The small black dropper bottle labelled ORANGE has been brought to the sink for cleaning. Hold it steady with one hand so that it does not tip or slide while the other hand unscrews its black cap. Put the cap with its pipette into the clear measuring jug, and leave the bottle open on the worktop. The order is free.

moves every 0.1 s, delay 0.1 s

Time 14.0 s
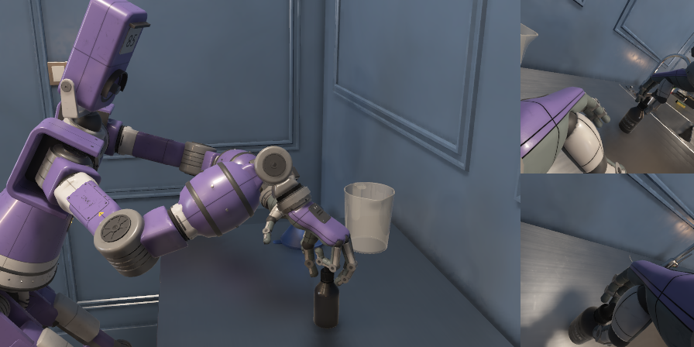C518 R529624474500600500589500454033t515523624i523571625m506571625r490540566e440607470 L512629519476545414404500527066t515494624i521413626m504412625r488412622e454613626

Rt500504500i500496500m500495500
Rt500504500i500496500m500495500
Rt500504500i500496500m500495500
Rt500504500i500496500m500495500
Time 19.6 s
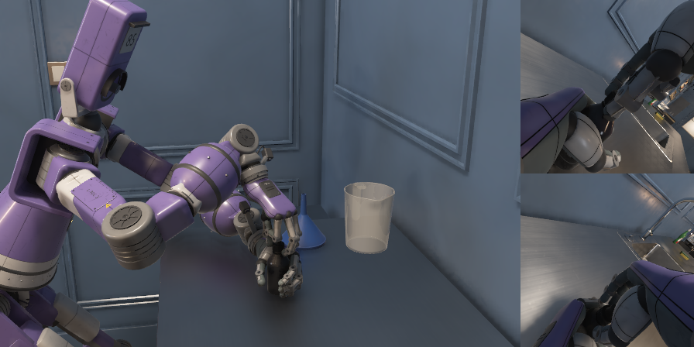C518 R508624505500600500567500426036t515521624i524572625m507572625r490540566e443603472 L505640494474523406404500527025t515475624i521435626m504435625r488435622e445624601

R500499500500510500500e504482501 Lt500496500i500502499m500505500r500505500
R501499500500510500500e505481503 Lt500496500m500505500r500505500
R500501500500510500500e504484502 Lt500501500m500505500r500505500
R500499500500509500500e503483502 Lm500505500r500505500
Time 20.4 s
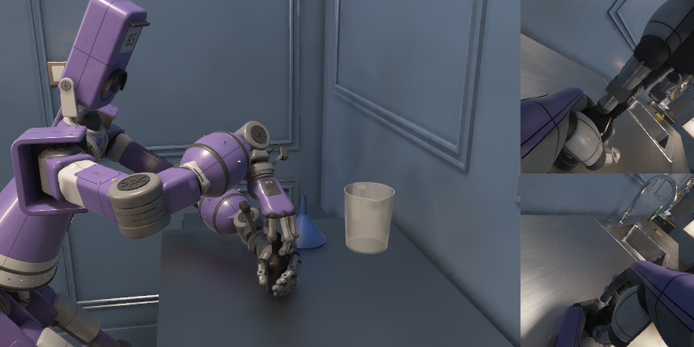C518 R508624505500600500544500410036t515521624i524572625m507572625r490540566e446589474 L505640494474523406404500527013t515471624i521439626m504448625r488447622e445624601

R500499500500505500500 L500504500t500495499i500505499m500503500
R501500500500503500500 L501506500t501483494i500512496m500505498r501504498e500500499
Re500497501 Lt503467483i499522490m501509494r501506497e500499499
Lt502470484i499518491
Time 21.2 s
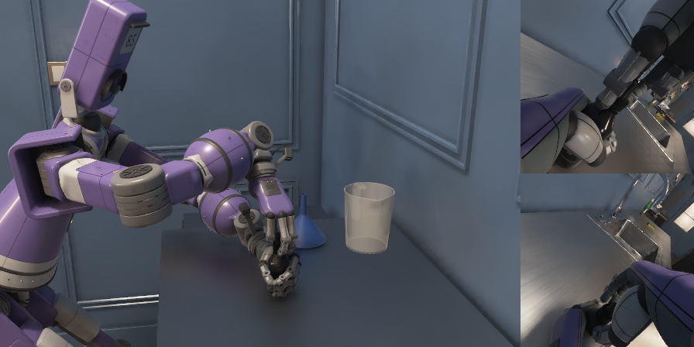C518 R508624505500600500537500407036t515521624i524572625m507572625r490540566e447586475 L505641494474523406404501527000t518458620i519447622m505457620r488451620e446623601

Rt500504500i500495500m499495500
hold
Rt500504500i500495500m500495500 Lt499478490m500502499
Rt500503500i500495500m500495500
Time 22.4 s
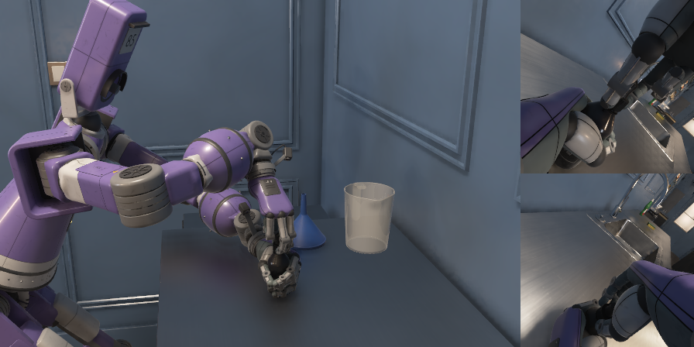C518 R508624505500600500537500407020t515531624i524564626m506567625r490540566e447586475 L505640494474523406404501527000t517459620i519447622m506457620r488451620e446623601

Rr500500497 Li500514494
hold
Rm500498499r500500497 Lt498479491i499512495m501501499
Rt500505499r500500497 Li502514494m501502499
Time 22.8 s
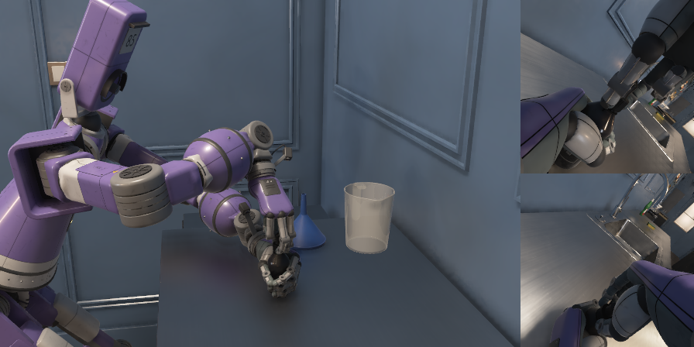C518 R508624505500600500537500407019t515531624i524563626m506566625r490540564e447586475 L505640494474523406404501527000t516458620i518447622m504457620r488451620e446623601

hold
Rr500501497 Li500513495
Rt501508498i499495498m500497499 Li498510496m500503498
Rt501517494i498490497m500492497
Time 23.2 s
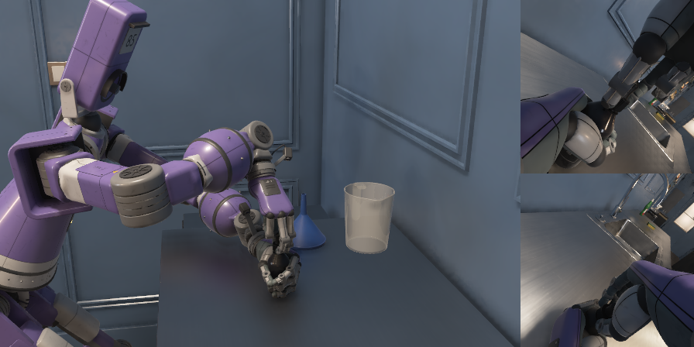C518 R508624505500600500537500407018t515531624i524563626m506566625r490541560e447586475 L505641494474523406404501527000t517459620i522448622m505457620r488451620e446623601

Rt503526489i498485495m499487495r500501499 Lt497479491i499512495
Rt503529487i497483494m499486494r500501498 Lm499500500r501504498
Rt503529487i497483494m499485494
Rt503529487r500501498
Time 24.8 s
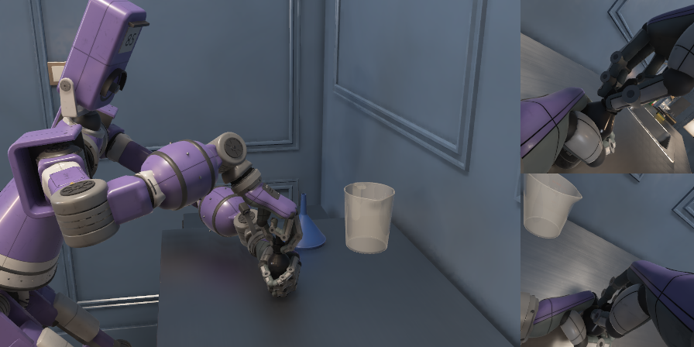C518 R508624505499600499600501495007t528540621i525562626m504560623r490543556e425589460 L505640494475523406404501526000t516459620i519448622m505458620r488452619e445623601

R500500500502462499500t492525487i496480492 Lt496479491i501512495m500502498r500501500
hold
R500500497501497500500t496522488i497487494m500486494
Li499509496m501503498r501502499
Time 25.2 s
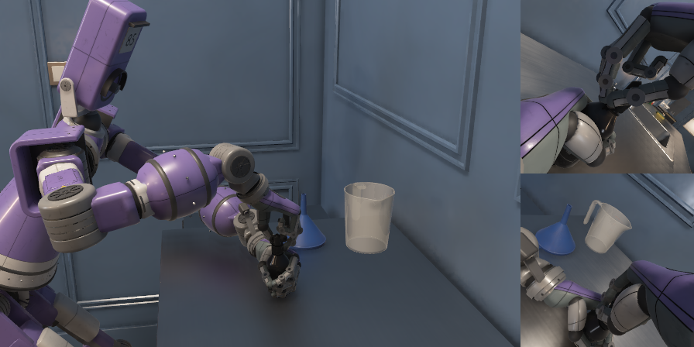C518 R507625505501600500589499546000t525548619i524555623m506559623r490543556e422590458 L505640493474524406404501527000t515459620i521448622m504458619r488452619e445623600

R501501500500500500500t495520489i496483493
R500501500i498481493m498488495 Li498508498
Rt497519489i499480492
Ri499479491 Lt497480492i499510497r500501499
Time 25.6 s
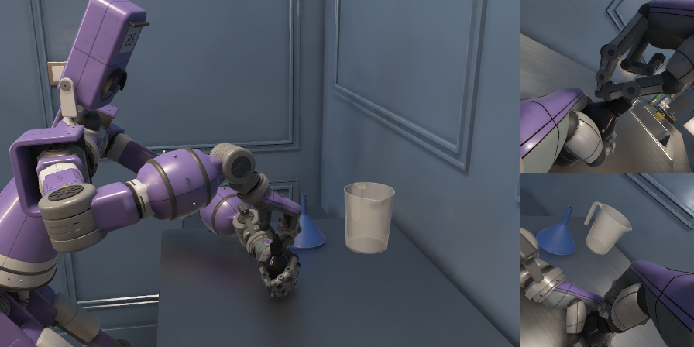C518 R508624505501600500588499547000t523552618i520558625m507555622r490543556e422590459 L505640493474524406404501527000t515459620i521448622m504458619r488452619e445623600

Rt498519489m500489494 Li499512495m501504497r500501500
Rt497514492i496483493m500492496
Rt494496501i498496497m500504500r500498504
Rt492474505i499511500m500516502r500499505
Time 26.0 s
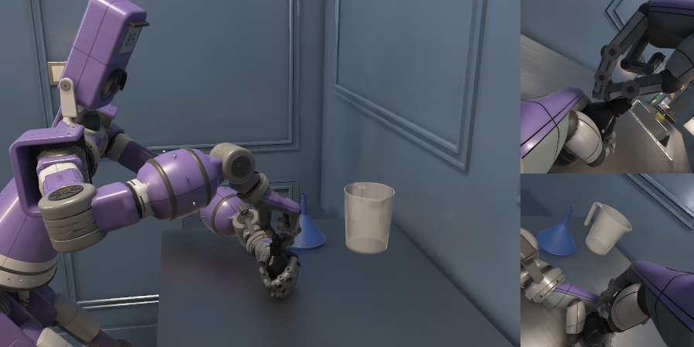C518 R508624505501600500588499547000t523551618i525557625m507554622r490543556e422590459 L504640493474524406404502527000t515459620i520448622m505459619r488451619e445623600

Rt492468506i501514501m500517503r500497507
Rt491466505i501514501m500515502r500499507
Rt492473502i500508500m500507501
Rt495488500i499503500r500500502 Lm501505496r500502499
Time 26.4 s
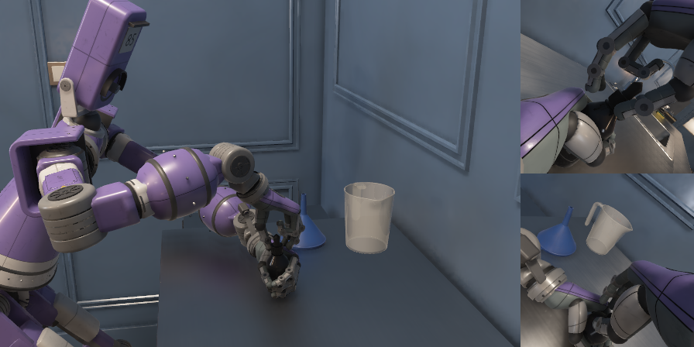C518 R507624506501600500588499547023t520531623i525569626m506569625r490540563e422590458 L505640493474524407404501527000t515459620i520447622m505459619r488451619e445622600

Rt500501500i499501500 L501505502499500501500
R502500499500513501500t502507501i499500500
R503499498500532501500
R503498499500534500500
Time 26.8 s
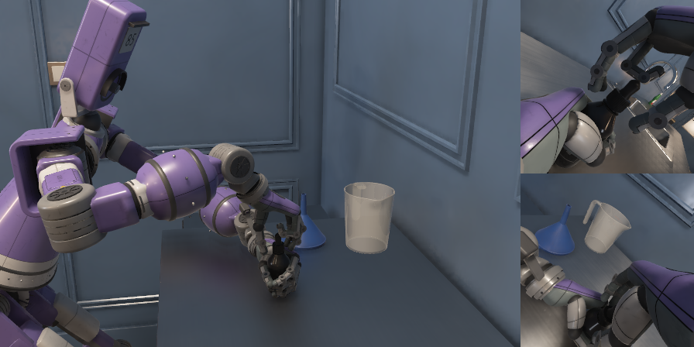C518 R507625505500600500591500541042t514517624i524574626m506574625r490540566e422590458 L505640493474523406404500527000t515459620i520447622m505459618r488451619e445623600

R502499499500518500500
R501500500500505500500 L500505502
hold
hold
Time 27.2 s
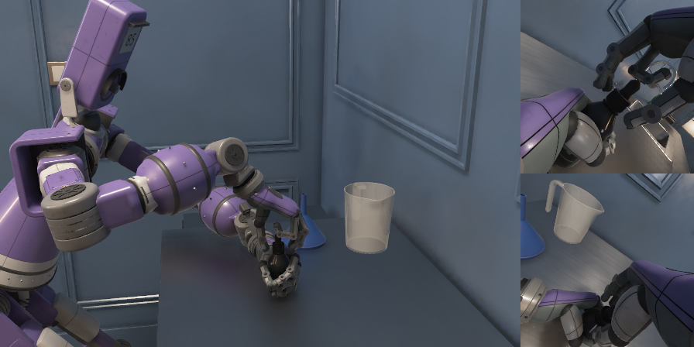C518 R508624504500600500599500511039t515520625i523574626m506574625r490540566e423589459 L505640494474523406404500527000t515459620i520447622m505459618r488451619e445623600

Lt497481492m501506496r500501500
R500501498
R499501496t500503500i500496500m500497500
Rt500505500i500494500m500495500
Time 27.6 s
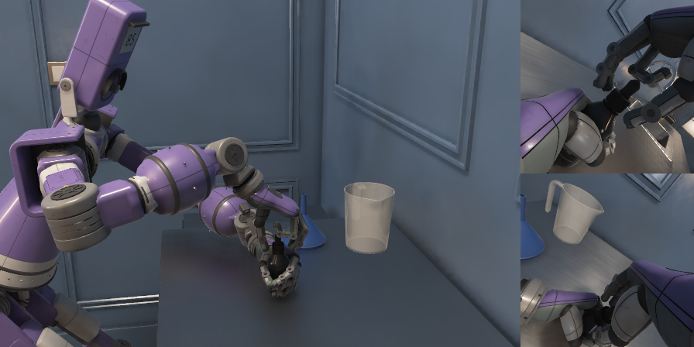C518 R508624504500600500599500511039t515520625i523574626m506574625r490540566e423589459 L505640494474523406404500527000t515459620i520447622m505459618r488451619e445623601

Rt500505500i500494500m500495500
Rt500505500i500494500m500495500
Rt500505500i500494500m500495500
Rt500506500i500494500m500495500
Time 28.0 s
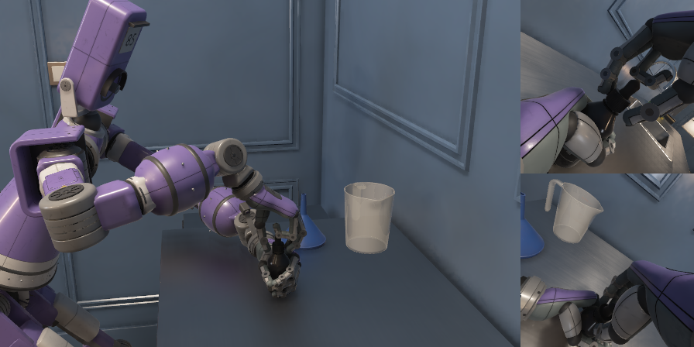C518 R508624504500600500599500511027t515525625i523567626m506568625r490540566e422589459 L505640494474523406404500527000t515459620i520447622m505459618r488451620e445623601

Rt500506500i500493500m500495500 Li500510496m501506495r501503499
Rt500501499i500499499m500495500
Rt500500499i500499499m500495500
Rm500495500
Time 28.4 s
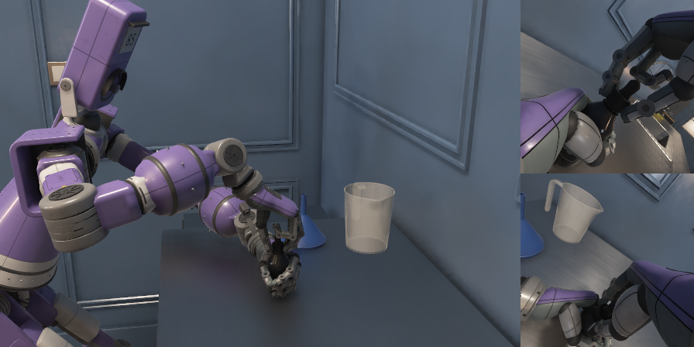C518 R508624504500600500599500511019t515528625i524563627m506562625r490540566e422589459 L505640494474523406404500527000t515459620i521448622m505459618r488451620e445623601

Rt500506499i499495499m500499499
Rt501511498i499493498m500498498r500500498
Rt501509498m500499498r500500497 Li499509497
Ri499494499m500498499r500500497
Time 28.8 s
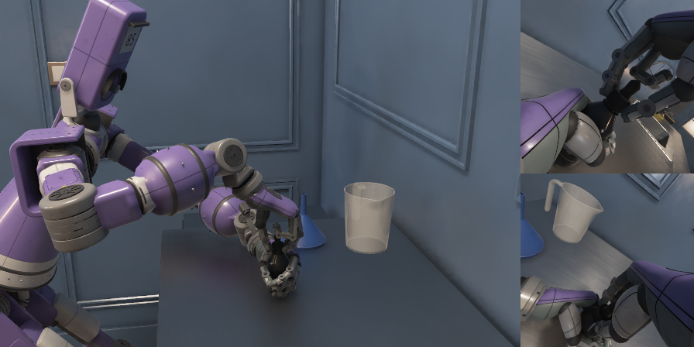C518 R508624504500600500599500511018t515528624i524563626m506560626r490540566e422589459 L505641494474523406404500527000t515459620i521448622m505459618r488451620e445623601

Rr500500497 Lm501507495
Rr500500497
hold
Rt501510498i499492498m500496499r500501498
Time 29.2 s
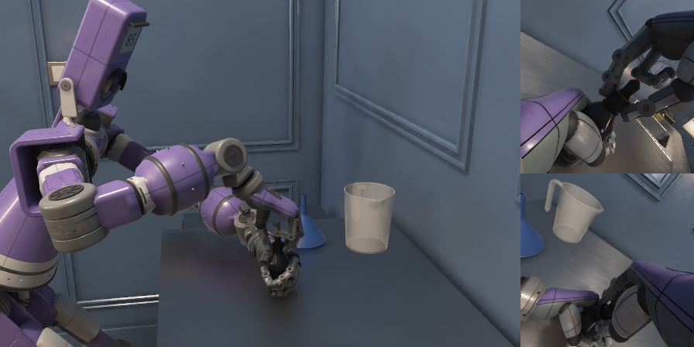C518 R508624504500600500599500511018t515529624i524563626m506561625r490540561e422589459 L505641494474523406404500527000t516459620i520447623m505460618r488451620e445623601

R500500500t502518495i498488496m500492497
Rt503527490i498484494m499488494r500501498
Rt503528489i497483494m499488494r500501498
Rt504530488i497482493m499487494r500501498
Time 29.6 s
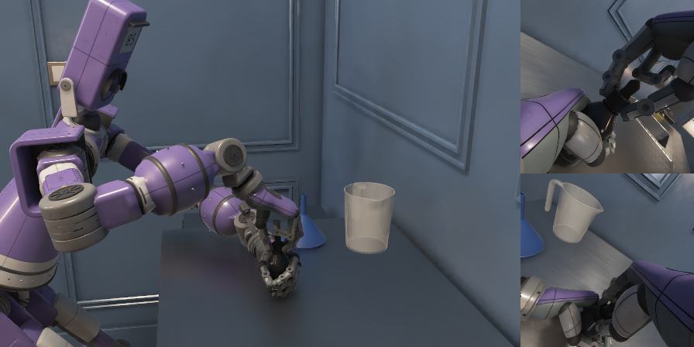C518 R508624504500600500599500511016t514530624i524562626m506560625r490541559e422589459 L505641494474523406404500527000t516459620i520447623m505460618r488451620e445623601

Rt505532487i496481493m500487494r500501498
Rt505532486i496480492m500486493
Rt505534485i496479492
Rt506537482i497477490m498484491 Lt498481493i500510496m501507494
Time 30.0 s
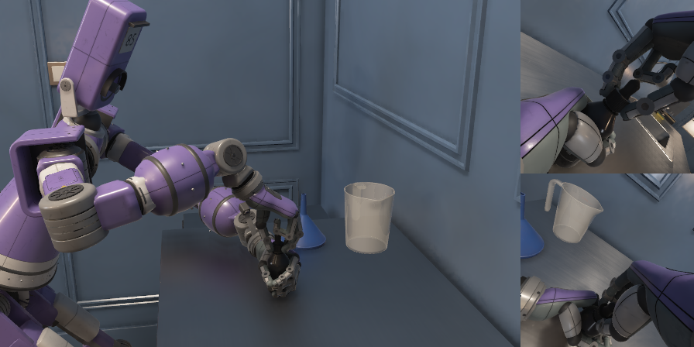C518 R508624504500600500599500511015t514531624i524562626m507559625r490543557e422589459 L505641494474523406404500527000t516459620i520447623m505460618r488451620e445623601

R500500501500496501500
R500501501500479501500r500501499
R501502501500459500500i491480491 Lt497480492i499508497
R501502500500449500500
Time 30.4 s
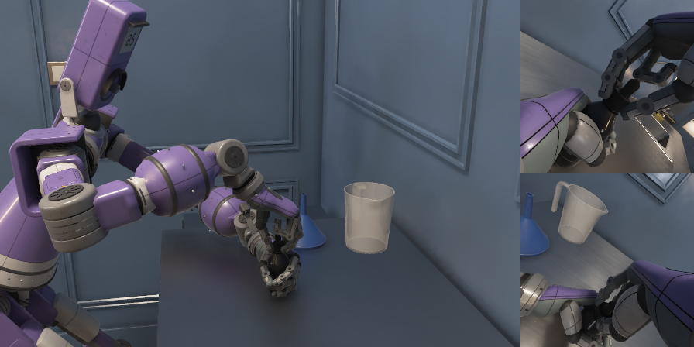C518 R508624504500600500597501523011t516533624i530560625m504557623r490543556e422590458 L505641494474523406404500527000t516460621i521448622m505460617r488451620e445623601

R501501501500447500500t502535483i491476490m501487494
R501501502500444500500e528499513
R500501502500443500500t494533484i496471488m501491495
R500501503500456500500t490532484m501494496
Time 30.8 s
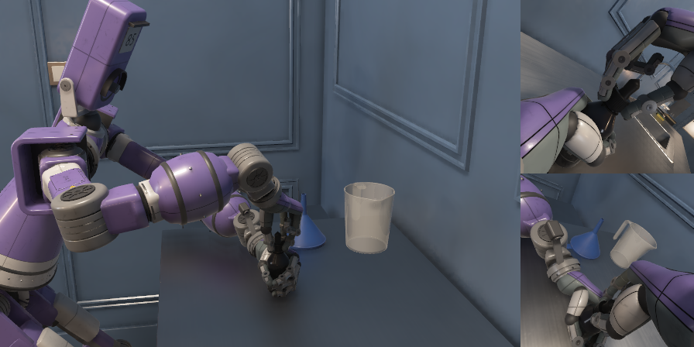C518 R508624504500600500556500583009t527535623i524566627m504552622r490544556e428590461 L505641494475523406403501526000t516460621i520448622m505460617r488451620e445623601

R499500503500477501500t487531484i495470487m501498498
R498500502t485531484m501500500 Lt503474487i499513494m500498503r500501500
hold
Rt483531484m501501500
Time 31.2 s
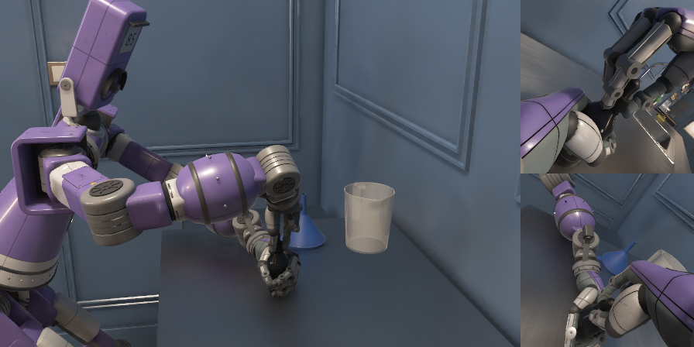C518 R509625504501600501521499598005t529536622i528565626m505548620r490544556e437590466 L505641494476523406403501525000t516459620i520448622m505460618r488451620e445623602

R498500502499484501500t481527487i493478491m501504501 Lt502476488m500501499
R498500502499462501500t479523489i493479492m501505502e531496524
R498500502499445501500t480521491i494480493m501507503 L501504501m500500499
R498499503499441501500t480518492i496480493m501509504
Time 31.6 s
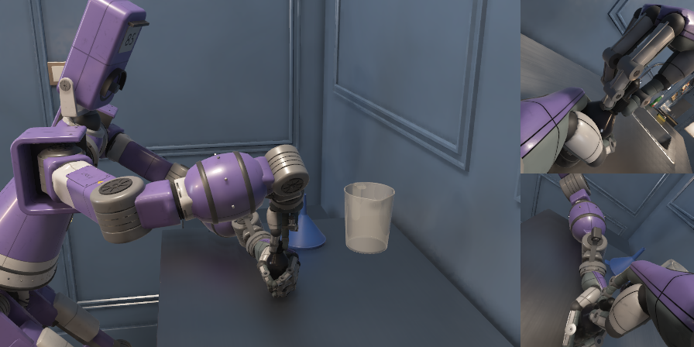C518 R509625504501600500497500600005t529537622i526567627m505547620r490544556e442590471 L505641494476523406403502525000t517458620i518448622m505458619r488450620e445623602

R497499502499453501500t480516494i497480494m502510505
R497500501499477501500t484518493i495479493m502505502e514494517
R497501498t491518493i495483494m502502501
Rt500516495m501496499 L500504501
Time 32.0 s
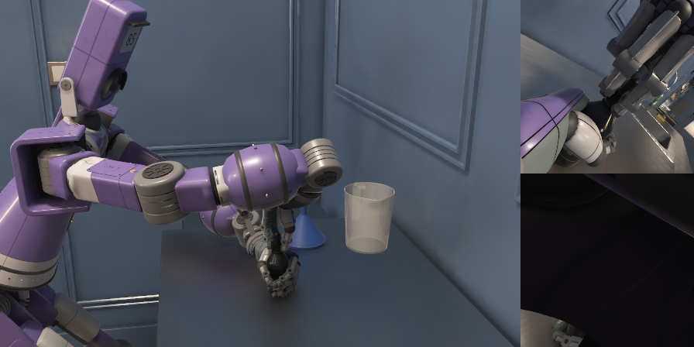C518 R508624505501600501441499581012t510533624i526562626m506558624r490544556e455588484 L505641494475523406403501526000t517458620i517448622m505458619r488450620e445623601

R500501499t506514496i496488496m500494498
Rt504507499i498495499m500497499
Rt500501500i500501500m500501500
Rt500500499i500502500
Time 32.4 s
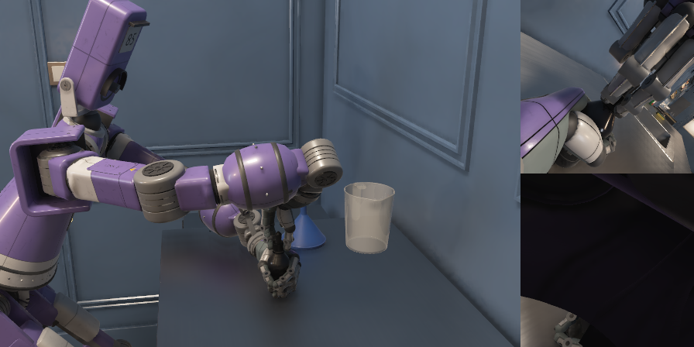C518 R508624505500600501440500580012t505532623i525560625m506560624r490544556e455587484 L505641494474523406404500527000t517458620i517447622m505458619r488450620e445623601

Rt500500499i500502499m500502500 L501504502
Rt500499499i500502500m500502500
Rt500498500i500503500m500504500
Rt505491501i499509500m500510500r500498504
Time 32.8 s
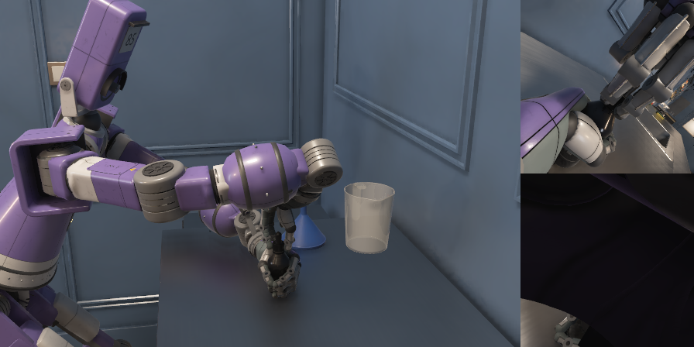C518 R508624505500600500440500580017t505530623i526562625m506562625r490544556e455587484 L505641494474523406404500527000t517458620i517447622m505458619r488450620e445623600

Rt509490501m500510500r500499505
Rt508494501i499505500m500505500r500499505
Rt505499501i499501500m500501501r500499505
R501500500500513500500r500499505
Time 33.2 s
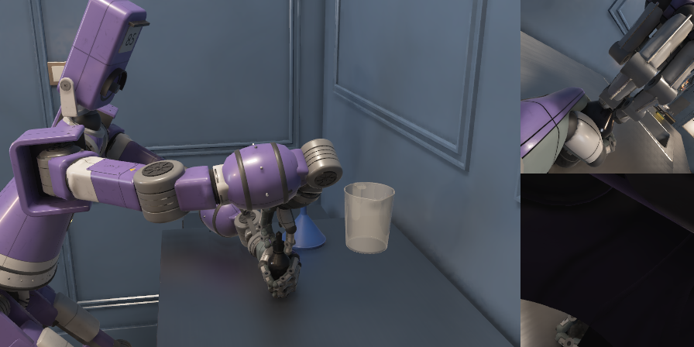C518 R508624505500600500440500580035t512521624i525571625m506572625r490542560e455587484 L505641494474523406404500527000t517458620i517447622m505458619r488450620e445623600

R500500499500535500500r500499504
R499499498500550500500t501501500
R499499498500554500500r500499501e455501459
R500499500501554500500
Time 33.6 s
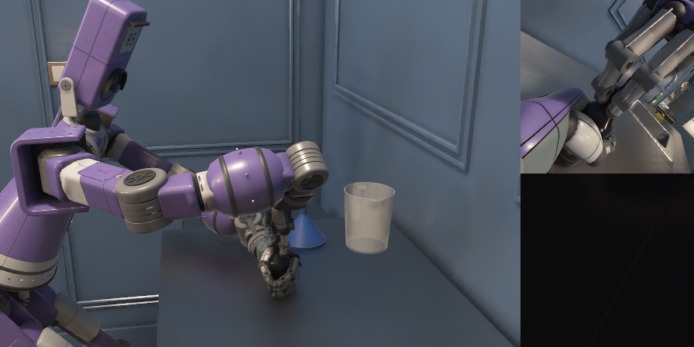C518 R508624504500600499469501595034t514522624i524571625m506571626r490541565e446589474 L505641494474523406404500527000t517458619i517447622m505458619r488450620e445623600

R500500500501556500500
R500500500501555499500
R500500500501555499500
R500500501501554499500
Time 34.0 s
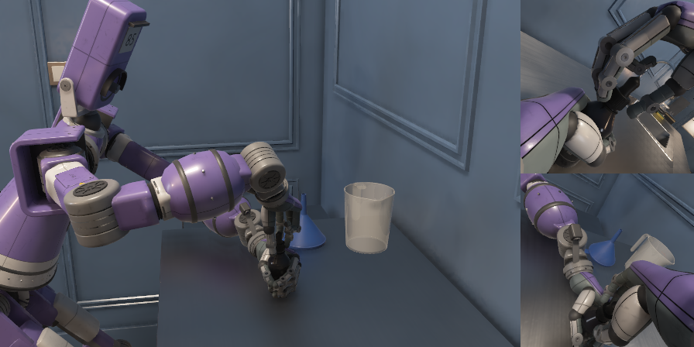C518 R507624504499600499553501585033t515523624i524571625m506571626r490540566e429589462 L505641494474523406404500527000t517458619i517447622m505458619r488450620e445623600

R501500501501553499500
R501500501500552500500
R501500500500555500500
R501500500500555500500e520495508
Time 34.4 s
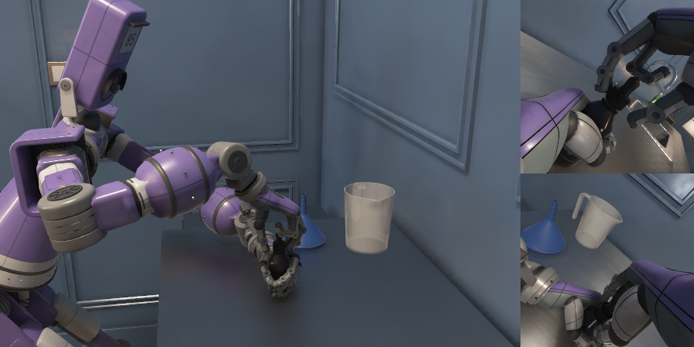C518 R507624504499600499597501525033t515523624i524571625m506571626r490540566e422589459 L505641494474523406404500527000t517458619i517447622m505457619r488450620e445623600

R501500500500555499500
R501500499500555500500
R501501500500555500500e540494524
R501500500499543500500t500505500i500496500m500495500
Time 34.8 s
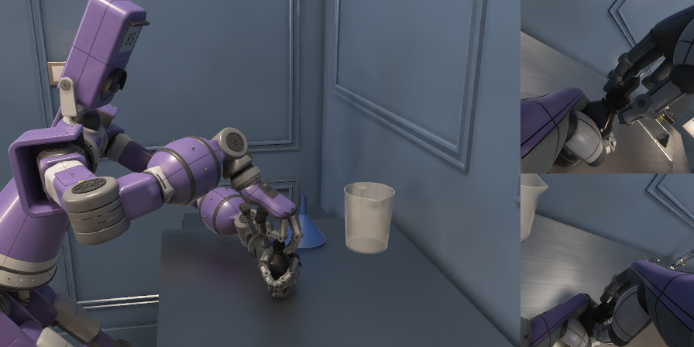C518 R507624504500600501586500449033t515523624i524571625m506571626r490540566e433588464 L505641494474523406404500527000t517458619i517447622m505457619r488450620e445623600

R501499500499523501500
Rt500505500i500496500m500494500
R500501499t500504500i500496500m500494500 Lt501478490i502514494m500501501r500502499
Rt500504500i500496500m500494500
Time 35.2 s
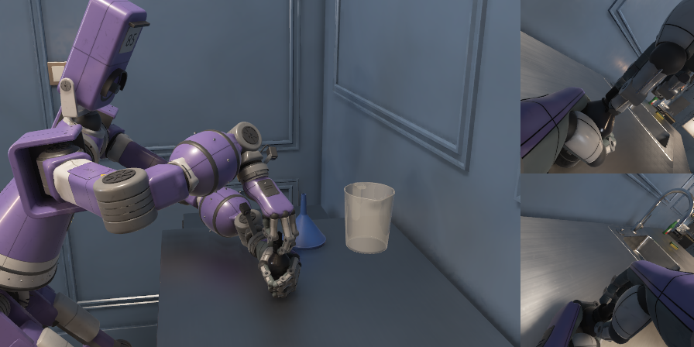C518 R508624504500600500560500420024t515527624i524567625m506566626r490540566e441586470 L505641494474523406404500527000t517458619i517447622m505457619r488450620e445623601

Rt500499500i500496500m500494500
Rt500499500i499500500m500494500
Rt500501500i500499500m500499500
Rt501507498i499497499m500498498
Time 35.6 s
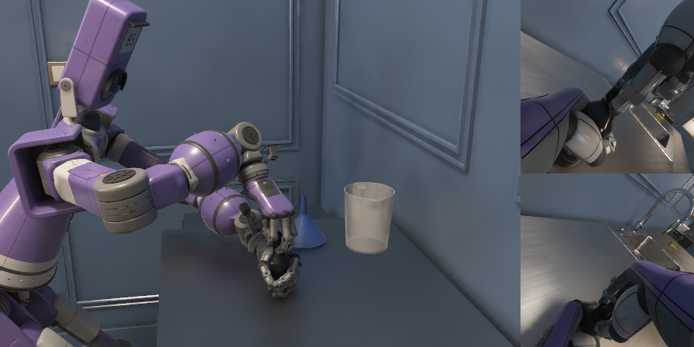C518 R507624504500600500560500420019t515528625i524564626m506560626r490540566e441586470 L505641494474523406404500527000t517458620i517447622m505458620r488451620e445623601

Rt501512497i499494499m500496497r500500497
R501501500500490500500m500495497
R501501500500472500500r500500497
R500500499500458500500r500500497
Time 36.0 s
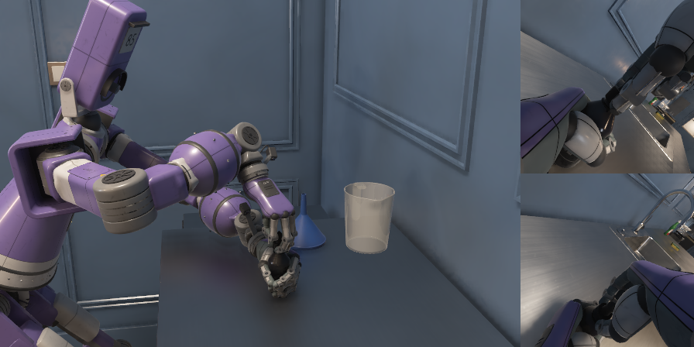C518 R507624504500600500564500423017t515530624i523564626m506559625r490540564e440587469 L505641494474523406404500527000t517458620i517447622m505458620r488451620e445623601

R500500500500454500500m500496499
R500500500500453500500i499493498r500500497
R500500500501453500500t500510497i499492497m500495498r500500497
R500500500501453500500t500511497i499491497m500493497
